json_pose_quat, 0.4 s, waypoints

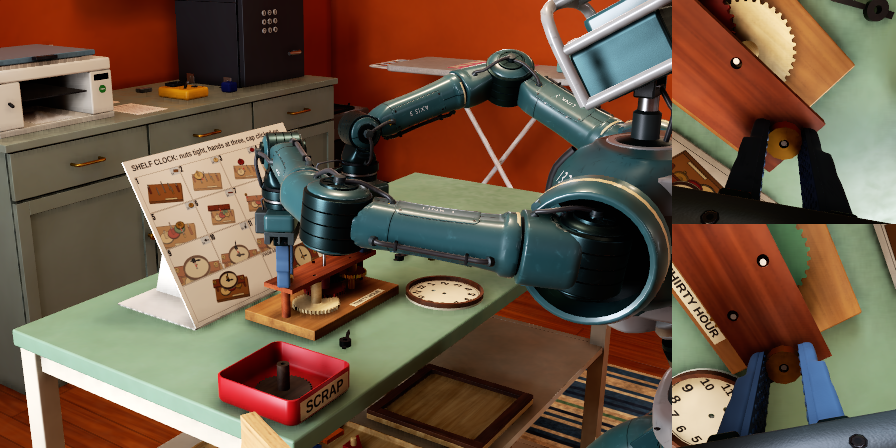R 518 -105 90, 0 0 -100, 91 -41 0, 23. L 551 103 91, 0 0 -100, -37 93 0, 23. Base. Camera -140 1253 604, 44 -85 -30, -89 -46 0
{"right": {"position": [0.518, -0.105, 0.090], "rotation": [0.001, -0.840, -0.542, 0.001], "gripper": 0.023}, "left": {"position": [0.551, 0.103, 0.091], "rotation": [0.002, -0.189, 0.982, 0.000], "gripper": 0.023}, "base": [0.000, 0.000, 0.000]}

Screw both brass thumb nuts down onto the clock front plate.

{"right": {"position": [0.519, -0.106, 0.088], "rotation": [0.001, -0.843, -0.538, 0.001], "gripper": 0.039}, "left": {"rotation": [0.001, -0.189, 0.982, 0.000], "gripper": 0.000}}
